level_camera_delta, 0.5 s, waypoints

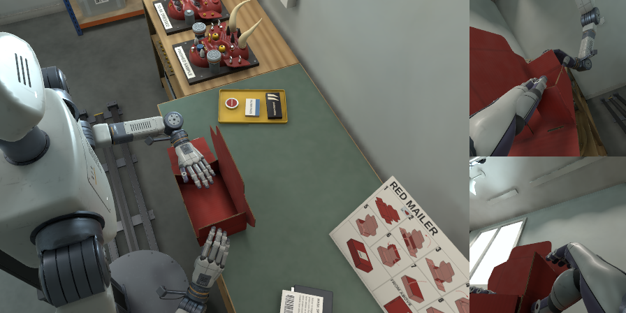R -67 1070 396, 22 1 98, 27 -96 -5, 81, tips 13 -1 125, 21 94 128, 4 97 125, -12 97 122, -27 96 107. L -146 1170 632, 18 80 -57, -49 57 65, 29, tips 53 -105 74, 27 -144 96, 4 -153 102, -17 -145 98, -39 -122 86. Camera 1181, 0 84 54, 100 0 0

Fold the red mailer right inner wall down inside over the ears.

R499518505499500500487t503511500i500500500m500496500r500495500l500498501 L500506500499500503501t499500501i500500500m500500500r500500500l499500499
